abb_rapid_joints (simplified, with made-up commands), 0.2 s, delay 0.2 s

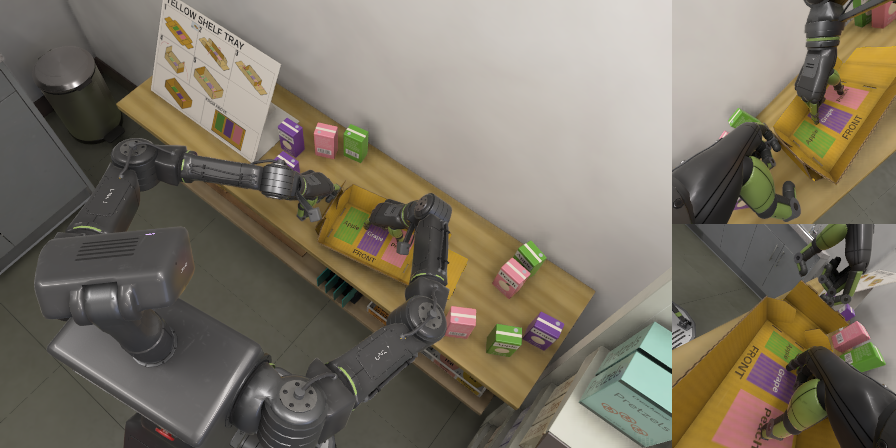R joints 61 21 -67 44 99 -68 -79, 572 -126 816, 1 0 -100, 2 100 0, 58, tips 15 -3 125, 12 97 126, 6 44 72, -10 40 65, -21 39 59. L joints 72 26 -87 97 47 -68 57, 515 28 907, -7 3 -100, -94 33 8, 29, tips 16 -17 107, 16 -78 107, 6 -44 74, -10 -40 66, -22 -39 59. Torso joints 457. Base. Camera -56 -364 2116, 41 24 -88, 49 -87 -1
T_ROB_R: MoveAbsJ [61.2,20.6,-66.9,44.0,99.5,-67.7,-79.2], v10, fine, tool0;
T_ROB_R: g_MoveTo 58.2;
T_ROB_R: Set_thumb [14.6,-2.8,125.1];
T_ROB_R: Set_index [12.4,96.8,125.6];
T_ROB_R: Set_middle [6.4,44.0,72.4];
T_ROB_R: Set_ring [-9.5,40.5,64.9];
T_ROB_R: Set_little [-20.8,39.2,58.7];
T_ROB_L: MoveAbsJ [72.4,25.9,-86.5,96.6,46.7,-68.3,56.8], v10, fine, tool0;
T_ROB_L: g_MoveTo 29.2;
T_ROB_L: Set_thumb [16.1,-16.6,106.8];
T_ROB_L: Set_index [16.0,-78.1,107.4];
T_ROB_L: Set_middle [6.3,-43.5,74.4];
T_ROB_L: Set_ring [-9.8,-40.4,66.0];
T_ROB_L: Set_little [-21.6,-39.3,59.3];
Set_torso [457.5];
Set_base [0.0,0.0,0.0];

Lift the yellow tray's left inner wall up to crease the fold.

T_ROB_R: MoveAbsJ [62.9,21.5,-70.3,46.3,99.6,-66.9,-74.7], v80, fine, tool0;
T_ROB_R: g_MoveTo 66.3;
T_ROB_R: Set_thumb [15.6,-9.7,124.1];
T_ROB_R: Set_index [15.4,102.9,124.5];
T_ROB_R: Set_middle [6.4,44.0,72.5];
T_ROB_R: Set_ring [-9.5,40.5,65.9];
T_ROB_R: Set_little [-20.8,39.2,59.7];
T_ROB_L: MoveAbsJ [75.6,22.0,-86.8,91.4,54.5,-63.7,44.4], v150, fine, tool0;
T_ROB_L: g_MoveTo 29.5;
T_ROB_L: Set_thumb [16.0,-16.4,106.7];
T_ROB_L: Set_index [16.4,-77.7,107.7];
T_ROB_L: Set_middle [6.3,-43.2,74.8];
T_ROB_L: Set_ring [-9.8,-40.5,66.1];
T_ROB_L: Set_little [-21.4,-39.3,59.3];
